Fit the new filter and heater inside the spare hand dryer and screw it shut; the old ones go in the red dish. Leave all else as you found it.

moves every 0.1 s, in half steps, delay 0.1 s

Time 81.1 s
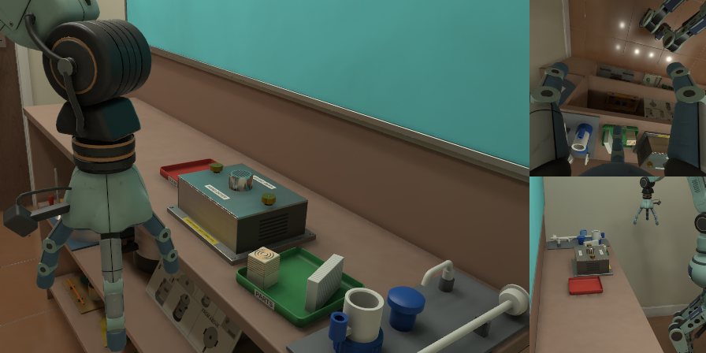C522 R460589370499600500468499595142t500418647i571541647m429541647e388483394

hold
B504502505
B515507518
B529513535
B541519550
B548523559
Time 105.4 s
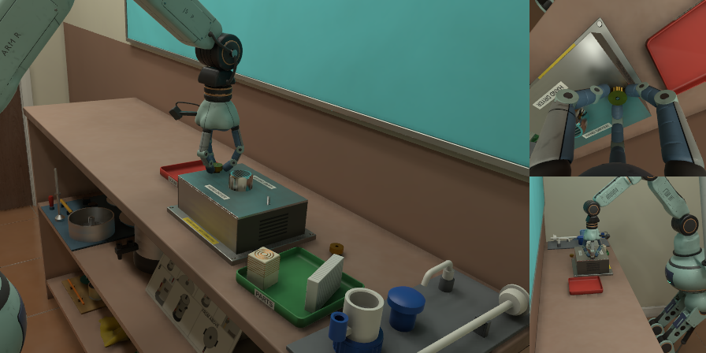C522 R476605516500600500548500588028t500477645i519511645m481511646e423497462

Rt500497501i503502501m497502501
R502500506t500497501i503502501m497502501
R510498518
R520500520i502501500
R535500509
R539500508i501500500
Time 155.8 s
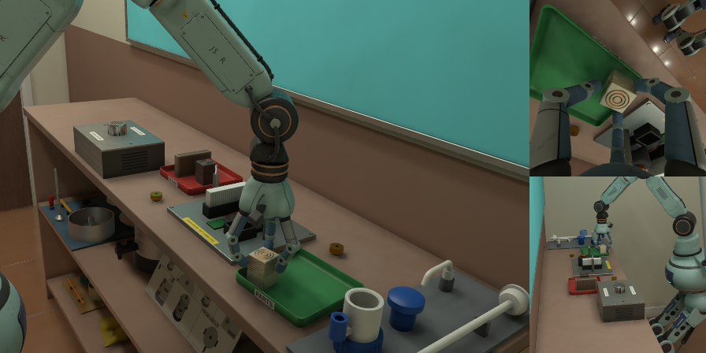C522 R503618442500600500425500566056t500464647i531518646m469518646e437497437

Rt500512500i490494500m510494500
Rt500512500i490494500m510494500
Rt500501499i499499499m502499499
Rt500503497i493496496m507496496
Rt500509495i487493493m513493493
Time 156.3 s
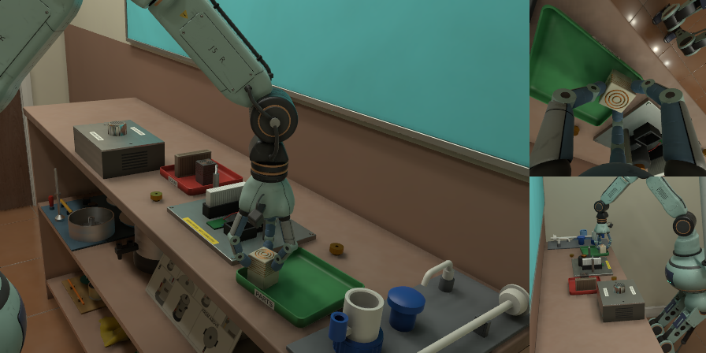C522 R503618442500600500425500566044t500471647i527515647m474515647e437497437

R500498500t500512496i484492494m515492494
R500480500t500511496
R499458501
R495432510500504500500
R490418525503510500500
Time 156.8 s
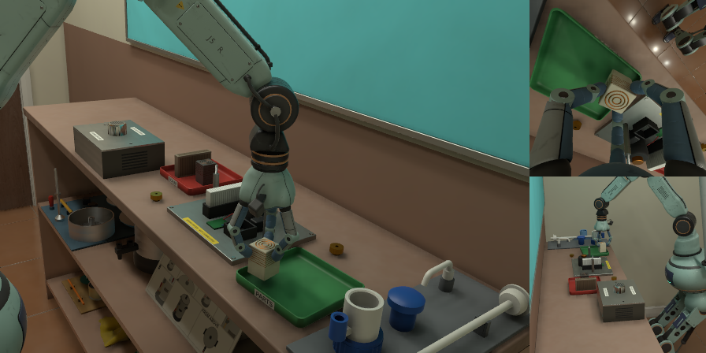C522 R503612442500600500425500566041t500473646i525514646m475514646e435495436

R481432557506512500500
R472458586508512501500
R467482601510512499500
R467496604513512499500
R467512601513512499500
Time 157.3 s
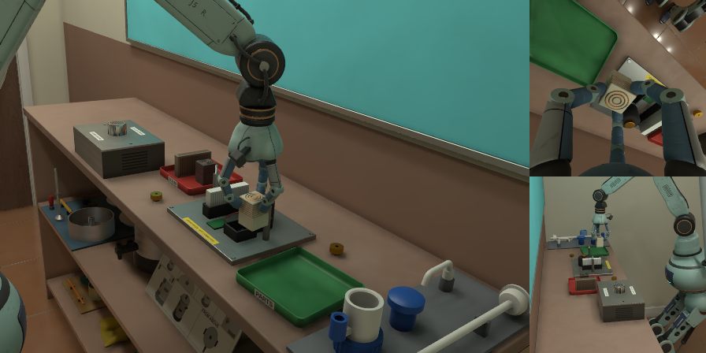C522 R497599462501600507433496574041t500473646i525514646m475514646e425489439

R469524592511512501500
R479536561507510502500
R490544528504508502500
R498532507
R501512501
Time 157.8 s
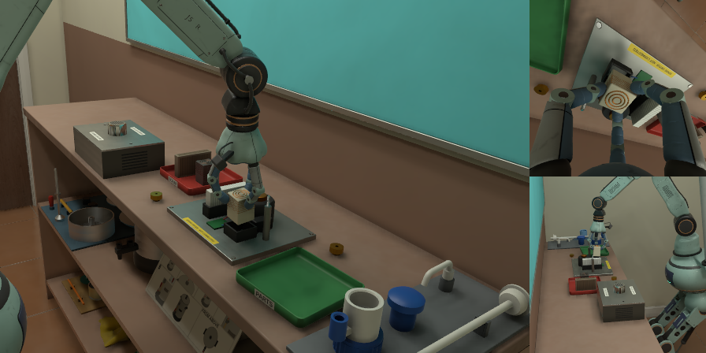C522 R491607479502599513440491580041t500473646i525514646m475514646e425491445

hold
hold
hold
R500504500503500500500
R499510499504498499500i485493494m515494494
R499512499501498499500
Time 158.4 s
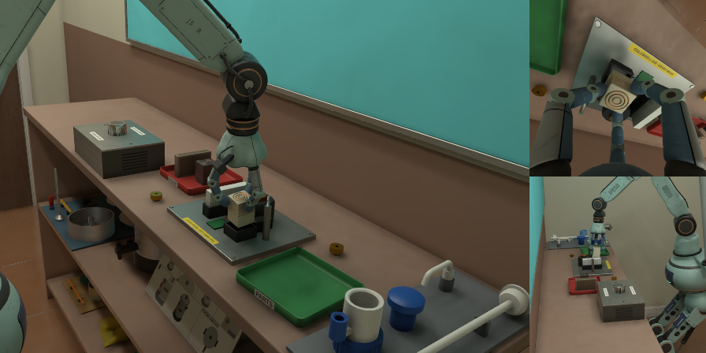C522 R491608479502599514440490580041t500473646i525514646m475514646e426492445

R500510500
R499506496
R498502491
R499502493
R500504497
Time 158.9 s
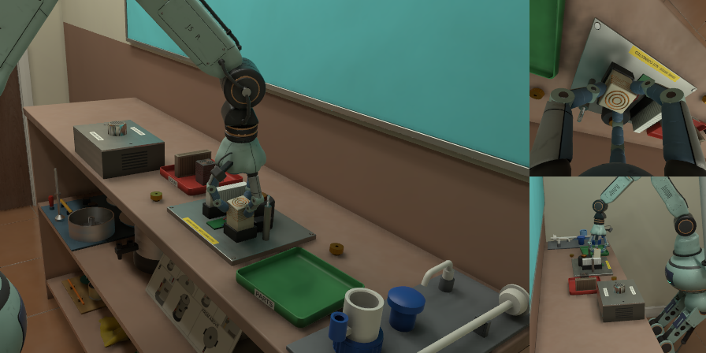C522 R491611478502599514439490579041t500473645i525514646m475514646e427492445

R501510501497500500500
R501512504493500501500t500508497
R501514507489500502500
R501518510486500502500
R501518510486500502500
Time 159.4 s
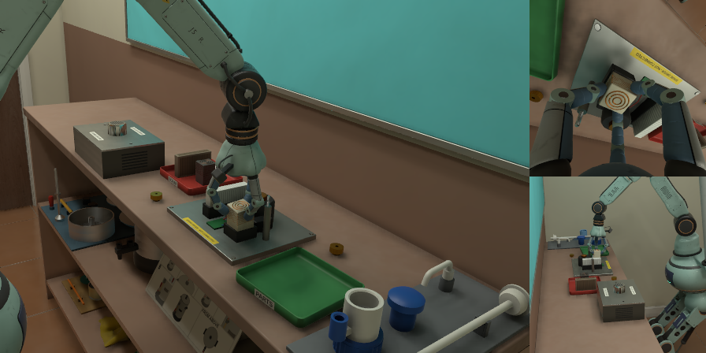C522 R491613479501599510439493579041t500474645i525515646m475515646e429494447

R501516510487500501500
R501508504492500499500
hold
R500502500
hold
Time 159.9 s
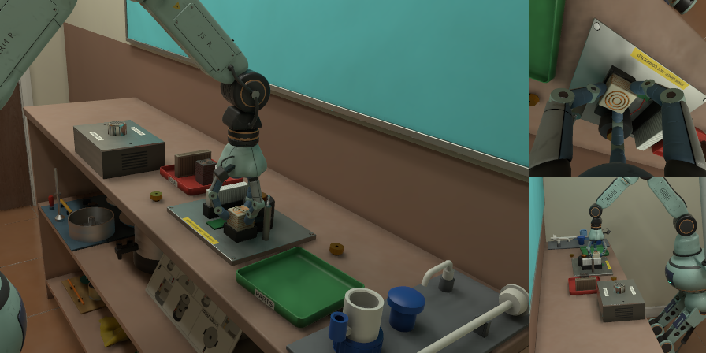C522 R491616480501600501439500580041t500473645i525514646m475514646e431496451

hold
Rt500506498i488495496m512495496
Rt500502499i496498499m504498499
Rt500499500i501500500m499501500
Rt500497500i503502500m497502500
Rt500496500i504502500m496502500
R500502500
Rt500496500i501501500m499501500
Rt500496501i501501501m499501501
R500496500
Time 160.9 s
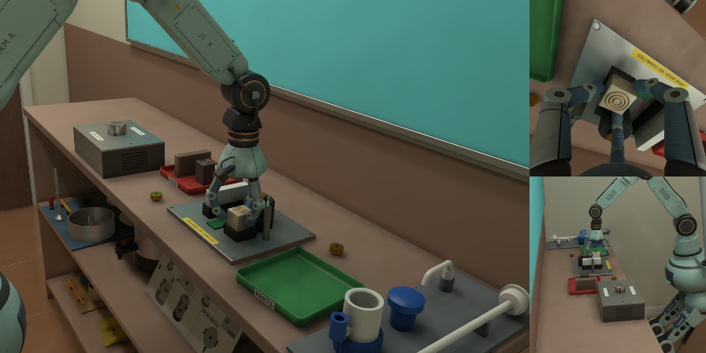C522 R491616480501600501439500580051t500468645i530517646m470517646e431497451

R500472500500502500500t500498501
R499446501500504500500i501501500m499501500
R490420509501514501500t500499500
R479408524501526501500t500498500i502501500m498501500
R459424547500532500500
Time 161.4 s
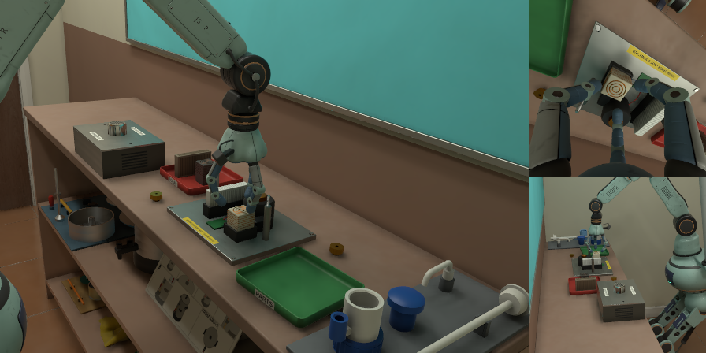C522 R490606481500600501444499583055t500465647i531518647m469518647e426493448

R442450567499534501500t500498500
R432476580500530503500
R428492585501528501500
R428500585501526501500
R430500584501526501500
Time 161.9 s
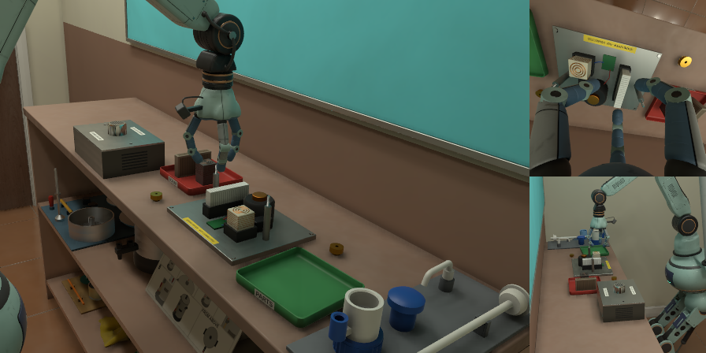C522 R475594499501600501470500595059t500462647i532518647m468518647e416488450

R428500585501526501500
R427500586501526501500
R427500584501526501500
R427500584501526501500
R428500585501526501500
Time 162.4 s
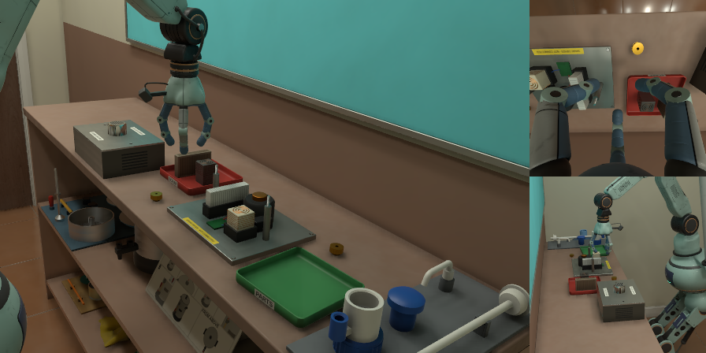C522 R456594522501600500494500600059t500462647i532518647m468518647e411489458

R428500585501526501500
R428500585501526501500
R429500582501526501500
R427500584501528501500
R428500585501528501500
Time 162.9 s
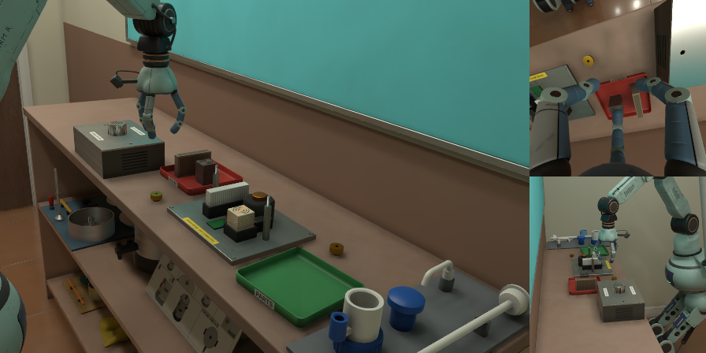C522 R436594545501600500518500598059t500462647i532518647m468518647e408495470

R428500585501526501500
R428500585501526501500
R426500585501526501500
R427500584501526501500
R428500585501526501500
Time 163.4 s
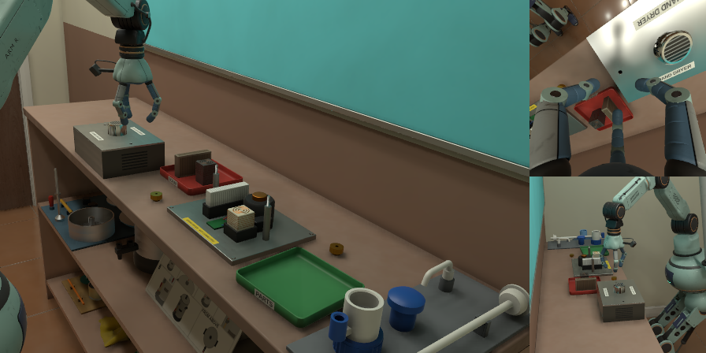C522 R416594568500600499542501591059t500462647i532518647m468518647e402505486

R434502580503524500500
R450514558503522500500
R471524534501516501500
R488518516501508501500
R497508505
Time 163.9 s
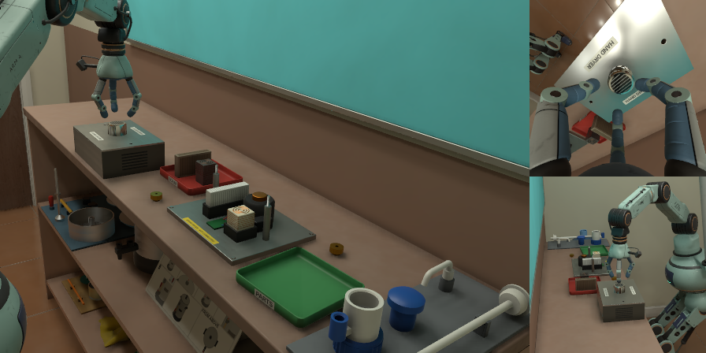C522 R401596585500600500560500580059t500462647i532518647m468518647e395519500

hold
hold
hold
hold
R500514500
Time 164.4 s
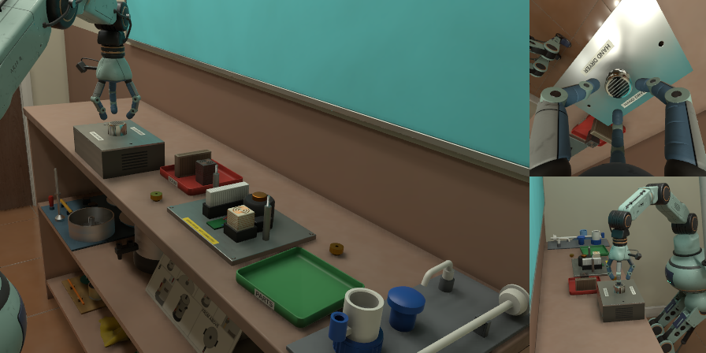C522 R401597586500600500561500579059t500462647i532518647m468518647e394520500

R501528501
R501534501499502499500
R500534500
R499534501500500500500
R500530500
